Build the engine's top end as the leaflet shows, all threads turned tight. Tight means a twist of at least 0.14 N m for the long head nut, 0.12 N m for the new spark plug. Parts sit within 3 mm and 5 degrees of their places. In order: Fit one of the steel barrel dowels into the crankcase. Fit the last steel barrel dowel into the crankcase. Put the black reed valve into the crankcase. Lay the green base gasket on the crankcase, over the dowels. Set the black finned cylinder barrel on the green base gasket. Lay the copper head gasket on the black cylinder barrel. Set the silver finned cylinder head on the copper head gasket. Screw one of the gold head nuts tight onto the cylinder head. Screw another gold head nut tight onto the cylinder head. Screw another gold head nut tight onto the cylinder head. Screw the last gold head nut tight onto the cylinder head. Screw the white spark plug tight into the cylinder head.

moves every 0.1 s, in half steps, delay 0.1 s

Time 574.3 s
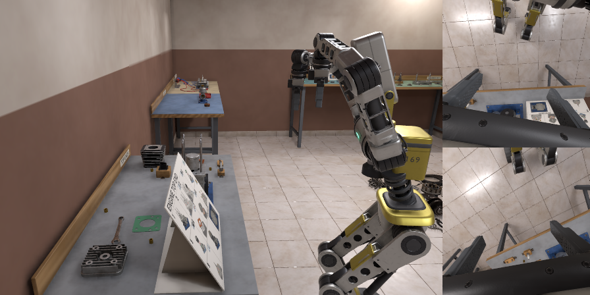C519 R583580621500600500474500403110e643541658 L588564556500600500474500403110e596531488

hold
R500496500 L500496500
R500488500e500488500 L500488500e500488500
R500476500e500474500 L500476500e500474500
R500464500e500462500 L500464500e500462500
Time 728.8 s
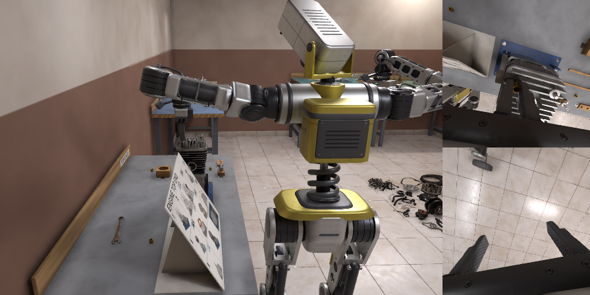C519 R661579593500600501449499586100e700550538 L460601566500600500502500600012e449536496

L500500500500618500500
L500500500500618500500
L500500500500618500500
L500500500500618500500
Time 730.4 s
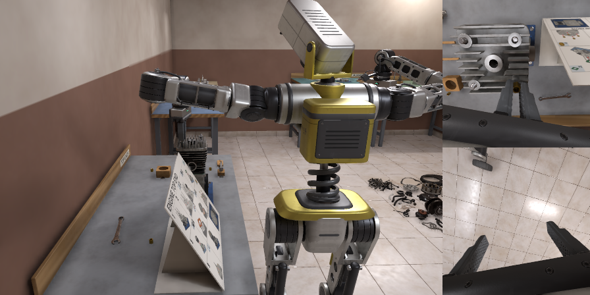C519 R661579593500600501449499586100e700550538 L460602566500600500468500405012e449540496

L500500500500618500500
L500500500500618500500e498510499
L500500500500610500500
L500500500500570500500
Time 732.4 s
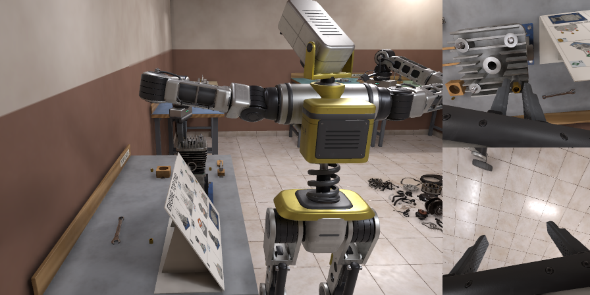C519 R661579593500600501449499586100e700550538 L460602567500600500481500402022e449540496

L500500500500380500500
L500500500500380500500
L500500500500382500500
L500500500500382500500
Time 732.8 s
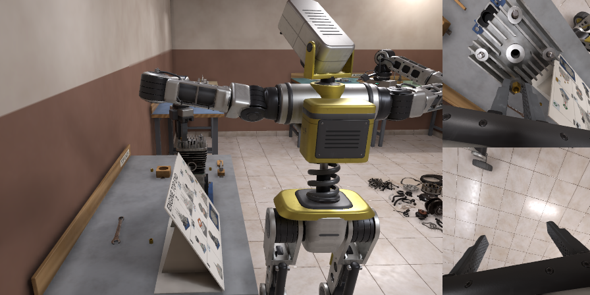C519 R661579593500600501449499586100e700550538 L460602567500600500563500422022e449540496

L500500500500380500500
L500500500502380501500
L500500500500380500500
L500500500500382500500e500500500
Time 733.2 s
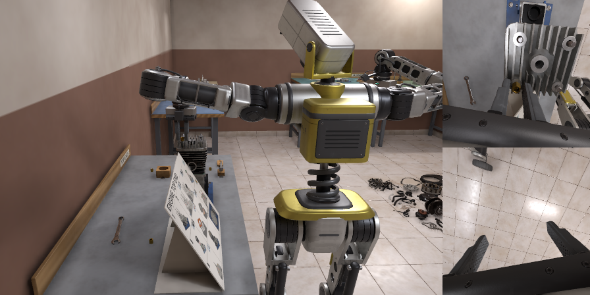C519 R661579593500600501449499586100e700550538 L460602566500600500600500498022e449538496

L499500502500382500500
L500500500500380500500
L500500500500380500500
L500500500500380500500
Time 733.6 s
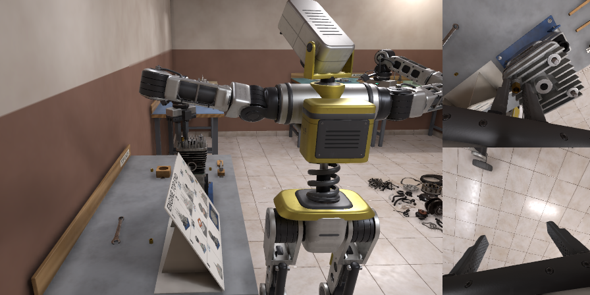C519 R661579593500600501449499586100e700550538 L459602567500600500566500576022e449537496

L500500500500380500500e500500500
L500500500500380500500
L500500500500382500500
L500500500498390499500
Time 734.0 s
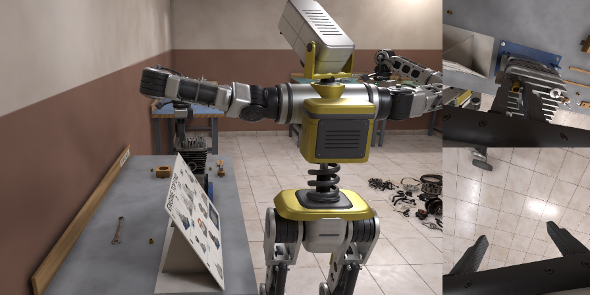C519 R661579593500600501449499586100e700550538 L460602567500600500484500599022e449537496

L501500498498428499500
L500500500500472500478
hold
hold
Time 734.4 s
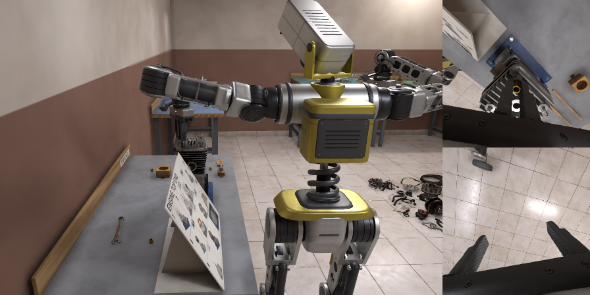C519 R661579593500600501449499586100e700550538 L460602566500600500445500583012e449536496

L500500500
L500500500500508500500
L500500500500546500500
L500500500500586500500
L500500500500606500500
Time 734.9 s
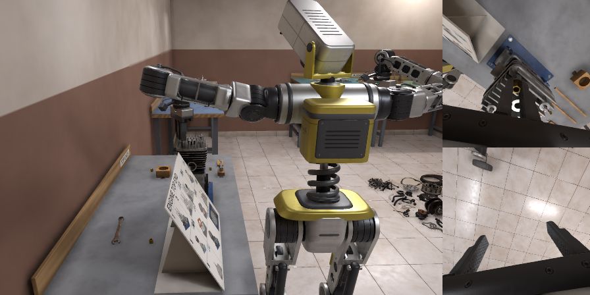C519 R661579593500600501449499586100e700550538 L460602566500600500457500590012e449536496

L500500500500608500500
L500500500500610500500
L500500500500610500500e498510499
L500500500500610500500
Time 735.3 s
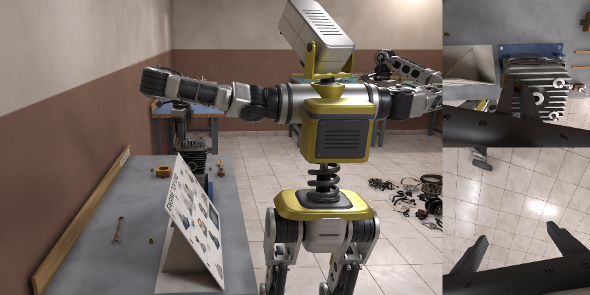C519 R661579593500600501449499586100e700550538 L460602566500600500533500594012e449537496

L500500500500610500500
L500500500500610500500
L500500500500610500500
L500500500500610500500
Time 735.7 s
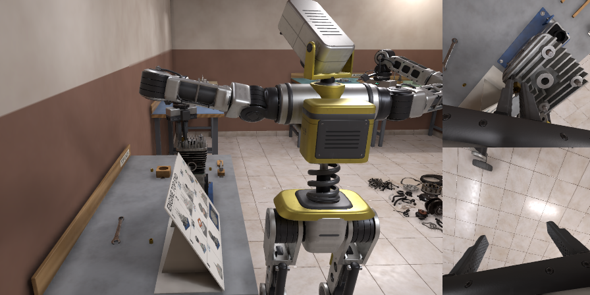C519 R661579593500600501449499586100e700550538 L460602566500600500591500542012e449538496

L500500500500610500500
L500500500500612500500
L500500500500612500500
L500500500500610500500e498510499
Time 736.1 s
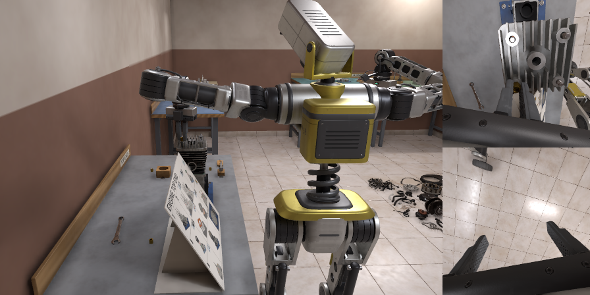C519 R661579593500600501449499586100e700550538 L460602566500600500593500463012e449538496

L500500500500610500500
L500500500500610500500
L500500500500610500500
L500500500500610500500
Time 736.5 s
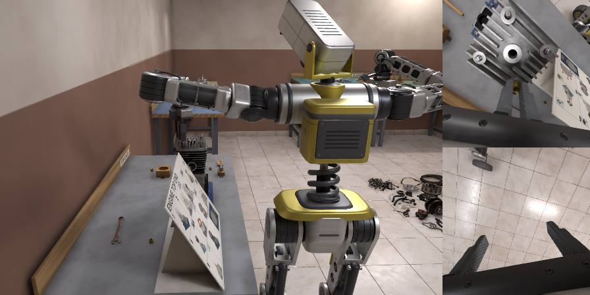C519 R661579593500600501449499586100e700550538 L460602566500600500538500407012e449540495

L500500500500610500500
L500500500500610500500
L500500500500610500500
L500500500500610500500
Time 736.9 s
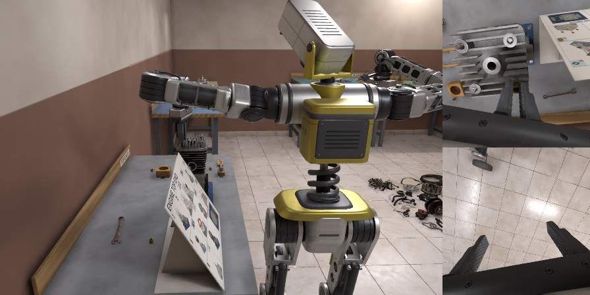C519 R661579593500600501449499586100e700551538 L460602566500600500459500409012e449540495

L500500500500610500500
L500500500500610500500
L500500500500602500500
L500500500500566500500
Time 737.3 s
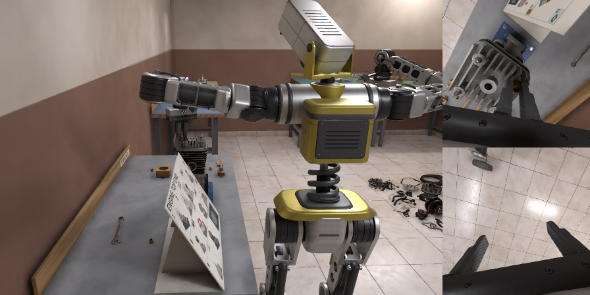C519 R661579593500600501449499586100e700551538 L460602566500600500406500466012e449540495

L500500500500526500500
hold
hold
L500500500500500500510
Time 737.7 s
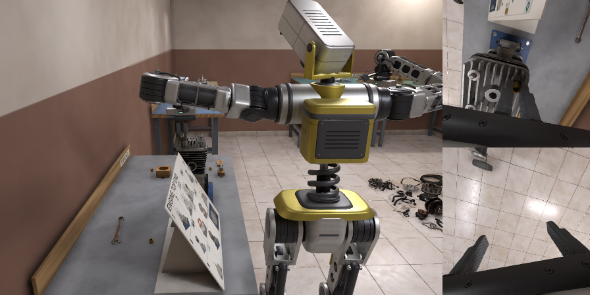C519 R661579593500600501449499586100e700550538 L460602566500600500400500495012e449540496

hold
hold
hold
L500500500500490500500
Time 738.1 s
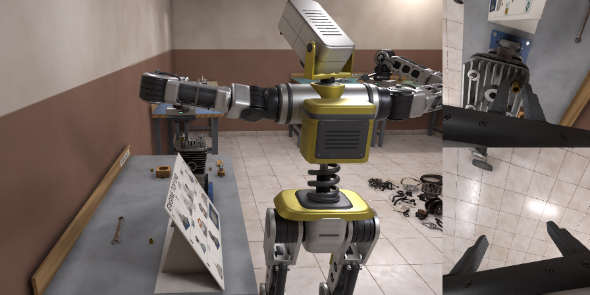C519 R661579593500600501449499586100e700551538 L460602567500600500400500495022e449540496

L500500500500450500500e498508499
L500500500500408500500
L500500500500386500500
L500502500500382500500
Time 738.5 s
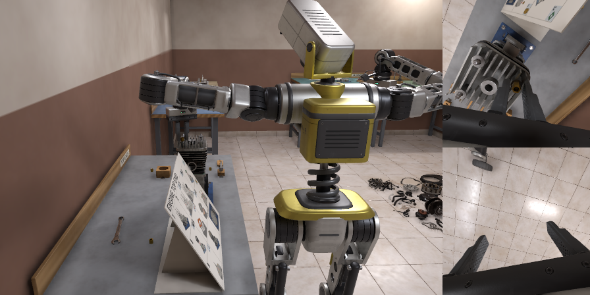C519 R661579593500600501449499586100e700550538 L460602567500600500412500452022e448541495

L500500500500380500500
L500500500500380500500
L500500500500380500500
L500500500500382500500
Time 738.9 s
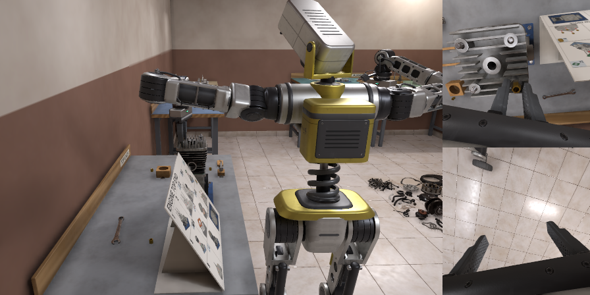C519 R661579593500600501449499586100e700550538 L460602566500600500480500402022e449540496

L500500500500382500500
L500500500500380500500
L500500500500380500500e500500500
L500498500500380500500
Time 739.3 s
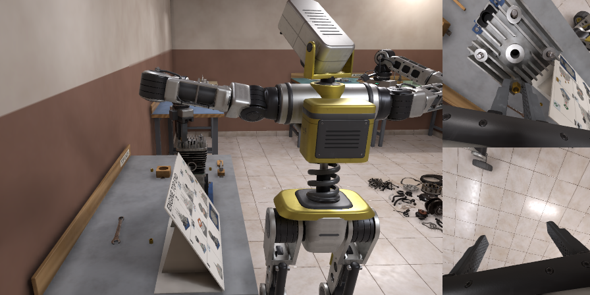C519 R661579593500600501449499586100e700550538 L460602566500600500563500422022e449539496

L500500500500380500500
L500500500500380500500
L500500500500382500500
L500500500500382500500e500502500
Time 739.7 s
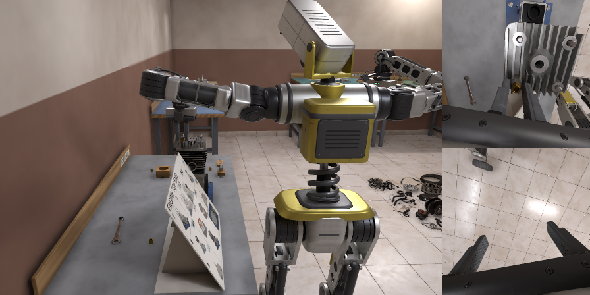C519 R661579593500600501449499586100e700550538 L460602566500600500600500498022e449538496

L500500500500380500500
L500500500500380500500
L500500500500382500500
L500500500500382500500
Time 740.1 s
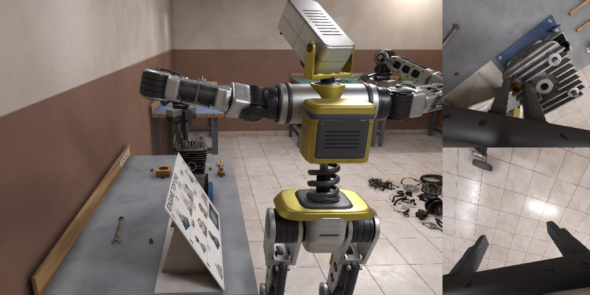C519 R661579593500600501449499586100e700550538 L460602566500600500566500575022e449538496

L500500500500380500500
L500500500500380500500e500498500
L500500500500380500500
L500500500500388500500
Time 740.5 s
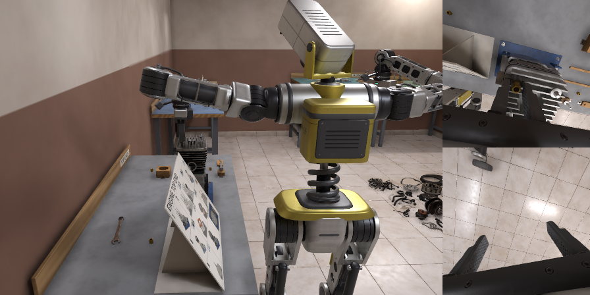C519 R661579593500600501449499586100e700550538 L460602566500600500485500599022e449536496

L500500500498430499500
L500500500498474499478
L500500500500496500500
L500500500
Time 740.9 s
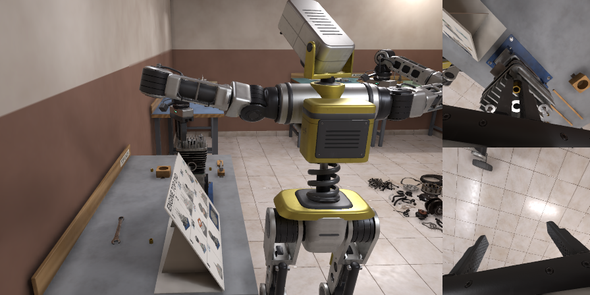C519 R661579593500600501449499586100e700550538 L460602566500600500445500584012e449536496

hold
L500500500500508500500
L500500500500548500500
L500500500500592500500
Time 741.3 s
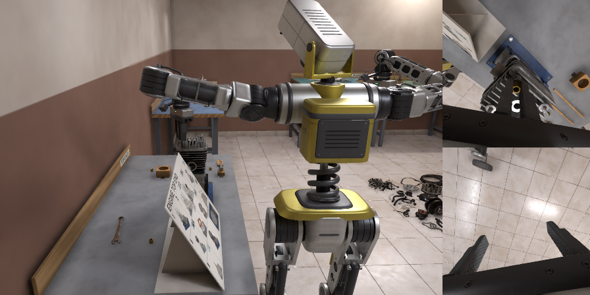C519 R661579593500600501449499586100e700550538 L460602566500600500451500587012e449536496

L500500500500614500500
L500500500500618500500
L500500500500620500500
L500500500500620500500e497514501
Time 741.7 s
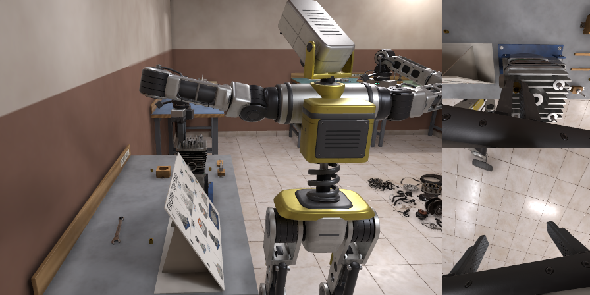C519 R661579593500600501449499586100e700550538 L460602566500600500530500595012e449536496

L500500500500620500500
L500500500500618500500
L500500500500618500500
L500500500500620500500
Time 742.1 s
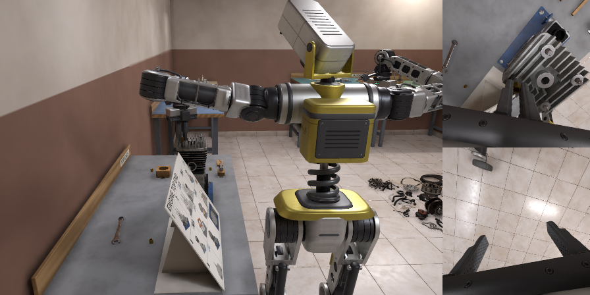C519 R661579593500600501449499586100e700550538 L460602566500600500592500539012e449538496

L500500500500620500500
L500500500500620500500
L500500500500618500500
L500500500500618500500
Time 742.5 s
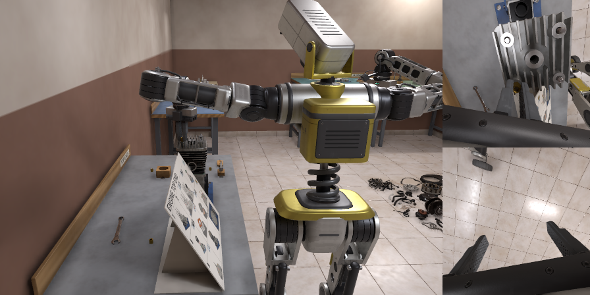C519 R661579593500600501449499586100e700550538 L460602566500600500589500454012e449539496

L500500500500620500500
L500500500500620500500
L500500500500620500500e498510499
L500500500500620500500
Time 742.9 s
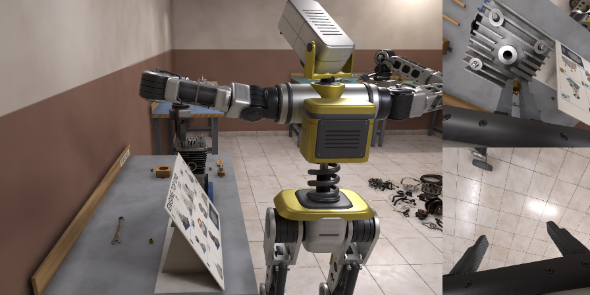C519 R661579593500600501449499586100e700550538 L460602566500600500522500402012e449539496

L500500500500618500500
L500500500500618500500
L500500500500620500500
L500500500500620500500
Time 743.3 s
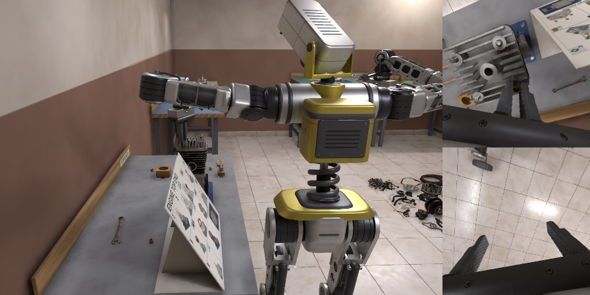C519 R661579593500600501449499586100e700550538 L460602566500600500440500420012e448540495

L500500500500618500500
L500500500500610500500
L500500500500572500500
L500500500500528500500
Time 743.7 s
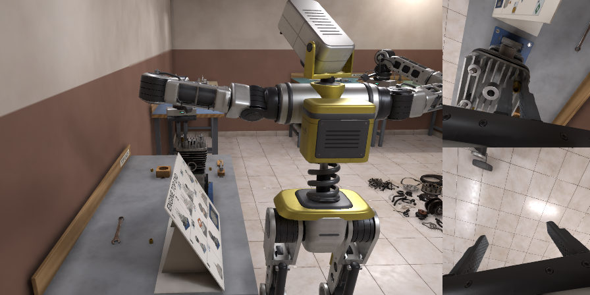C519 R661579593500600501449499586100e700550538 L460602566500600500401500489012e448540495

hold
hold
L500500500500500500510
hold
hold
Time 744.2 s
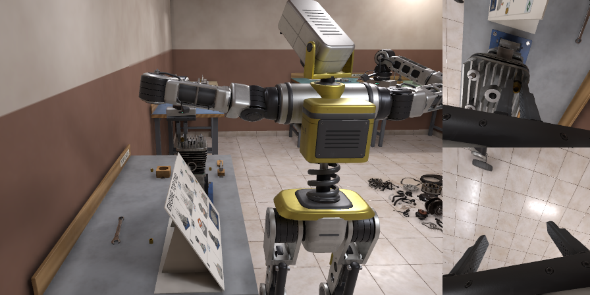C519 R661579593500600501449499586100e700550538 L460602566500600500400500494020e448540495

hold
L500500500500492500500
L500500500500450500500
L500500500500408500500e499506502
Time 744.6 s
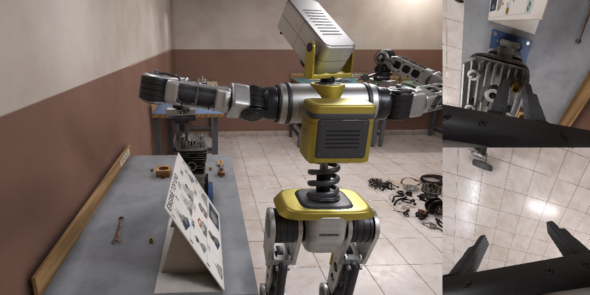C519 R661579593500600501449499586100e700550538 L460602566500600500400500492022e448540495

L500500500500386500500
L500500500500382500500
L500500500500380500500
L500500500500380500500
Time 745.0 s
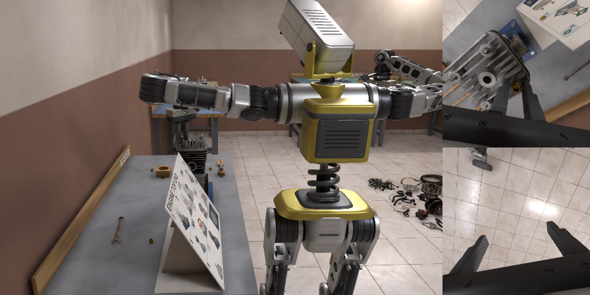C519 R661579593500600501449499586100e700550538 L460602566500600500433500426022e448541495

L500500500500380500500
L500500500500380500500
L500500500500380500500
L500500500500382500500
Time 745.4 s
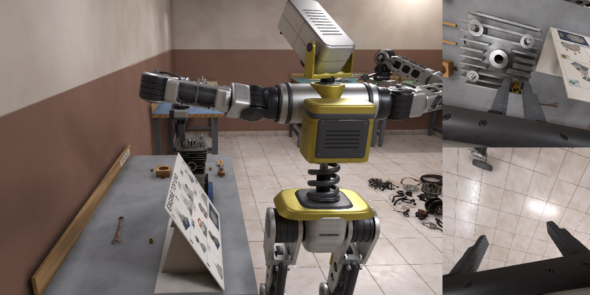C519 R661579593500600501449499586100e700550538 L460602566500600500514500401022e449540496

L500500500500382500500e500502500
L500500500500380500500
L500500500500380500500
L500500500500380500500
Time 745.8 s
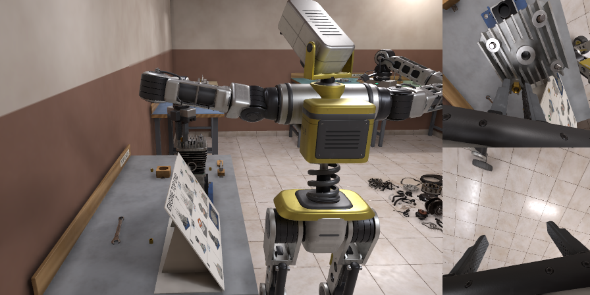C519 R661579593500600501449499586100e700551538 L460602567500600500584500447022e449539496

L500500500500380500500
L500500500500380500500
L500500500500382500500
L500500500500382500500e500500500
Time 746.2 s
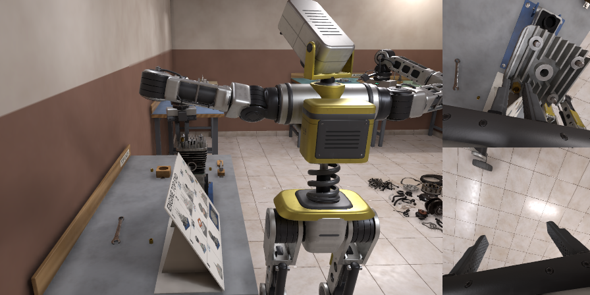C519 R661579593500600501449499586100e700550538 L460602566500600500595500531022e449538496

L500500500500380500500
L500500500500380500500
L500500500500382500500
L500500500500382500500
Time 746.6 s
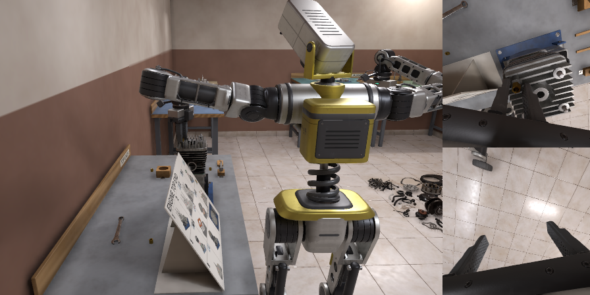C519 R661579593500600501449499586100e700550538 L460602566500600500538500593022e449537496

L500500500500380500500e500500500
L500500500500388500500
L500500500500428500500
L500500500498472499478
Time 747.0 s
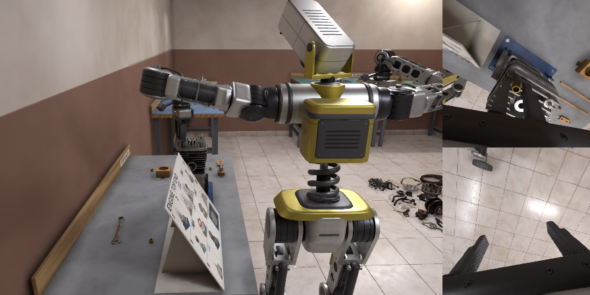C519 R661579593500600501449499586100e700550538 L460602567500600500455500589022e449536496

hold
hold
hold
L500500500500510500500
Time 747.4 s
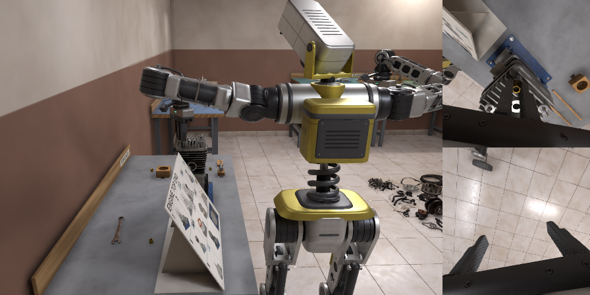C519 R661579593500600501449499586100e700550538 L460602566500600500444500583012e449536496

L500500500500548500500
L500500500500590500500
L500500500500612500500
L500500500500616500500
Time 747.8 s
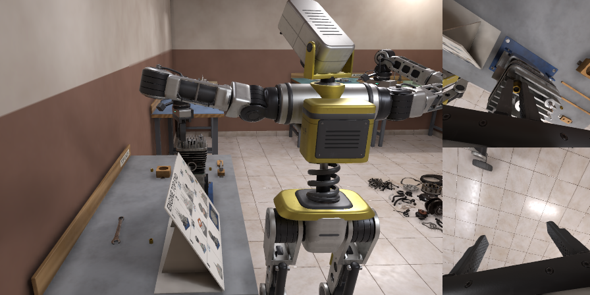C519 R661579593500600501449499586100e700550538 L460602566500600500475500597012e449537496

L500500500500616500500
L500500500500616500500
L500500500500616500500
L500500500500616500500
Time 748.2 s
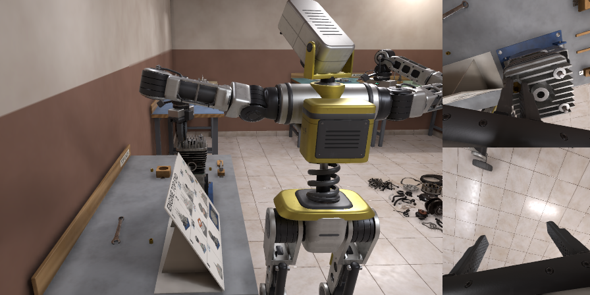C519 R661579593500600501449499586100e700550538 L460602566500600500556500583012e449537496

L500502500500618500500e498508499
L500502500500618500500
L500502500500616500500
L500502500500616500500
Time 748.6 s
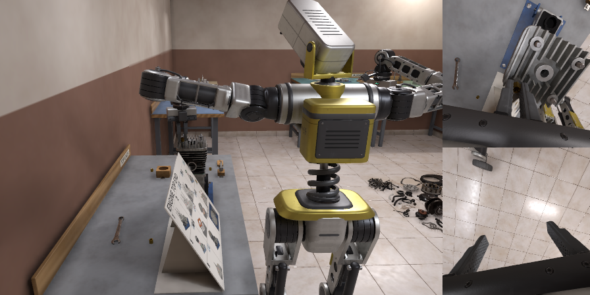C519 R661579593500600501449499586100e700550538 L460602566500600500599500512012e449538496

L500502500500616500500
L500502500500616500500
L500502500500618500500
L500502500500618500500e498510499
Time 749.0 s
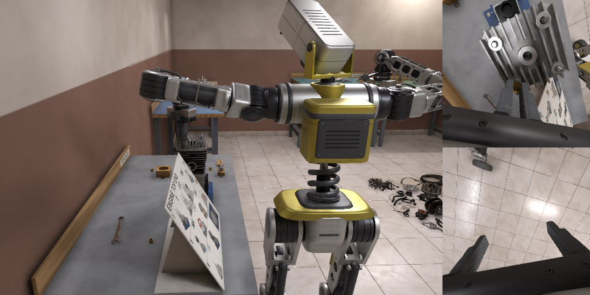C519 R661579593500600501449499586100e700550538 L460602566500600500575500433012e449539496

L500502500500616500500
L500502500500612500500
L500502500500590500500
L500502500500568500500
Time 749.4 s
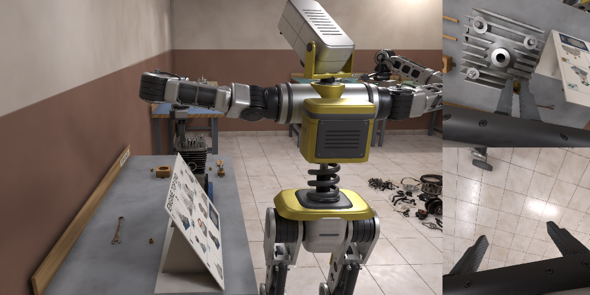C519 R661579593500600501449499586100e700550538 L460602566500600500500500400012e449540495

L500500500500556500500
L500500500500554500500
L500500500500554500500
L500500500500554500500
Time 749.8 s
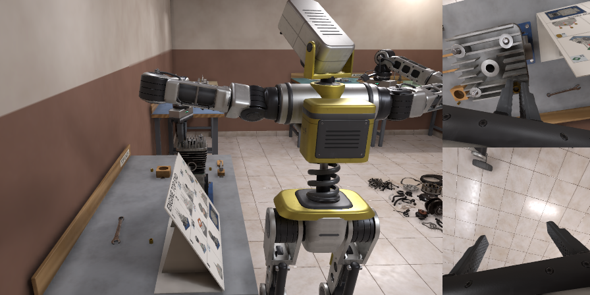C519 R661579593500600501449499586100e700550538 L460602566500600500457500410012e449540495

L500500500500554500500
L500500500500550500500
L500500500500532500500
L500500500500514500500
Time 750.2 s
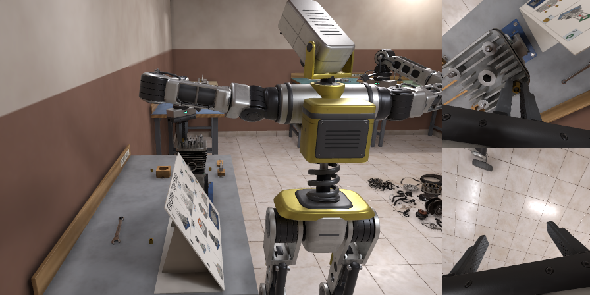C519 R661579593500600501449499586100e700550538 L460602566500600500427500432014e449540495

hold
hold
L500500500500500500510
hold
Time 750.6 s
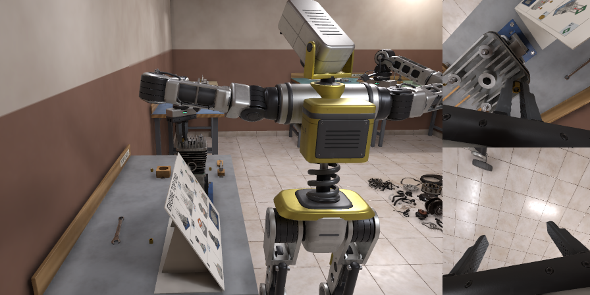C519 R661579593500600501449499586100e700550538 L460602566500600500423500436014e449540495

hold
hold
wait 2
L490476492500486500500
L479456478500468500500
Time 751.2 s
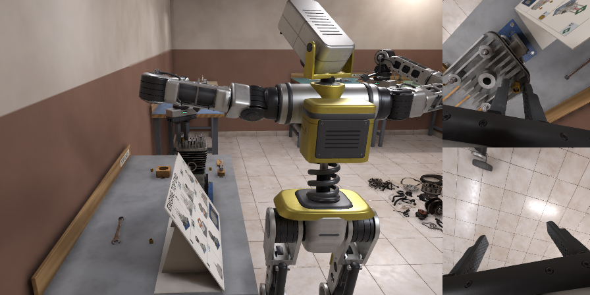C519 R661579593500600501449499586100e700550538 L460602566500600500423500436024e449540495

L459468453500450500500e517468449
L442498431498440499508
L436528420498438499500
L439544421500442500500
